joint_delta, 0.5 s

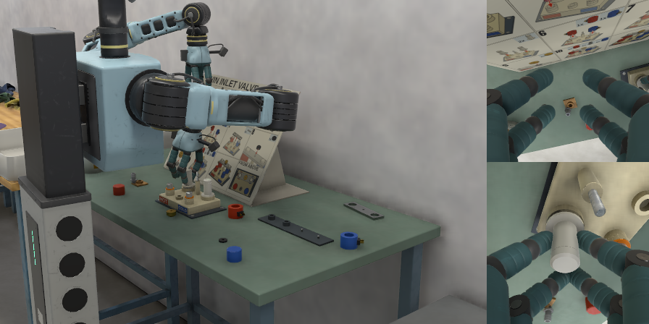R joints 81 3 -94 107 -95 76 74, 266 122 840, -12 19 -97, -86 -50 1, 15, tips 19 -18 131, 19 13 131, -19 7 130, -19 -4 130. L joints 114 69 -90 114 -73 106 -52, 402 284 1033, 0 0 -100, -17 -99 0, 24, tips 19 20 131, 19 -20 131, -19 -19 131, -19 19 131. Torso joints 623. Base. Camera -462 -1439 1354, 49 83 -27, 86 -51 -1

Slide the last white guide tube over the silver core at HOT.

R501506507502508500495485t500508498i500486494m500488494r500512493 L500500500501500500500501t500500501i500500500m500500500r500500500
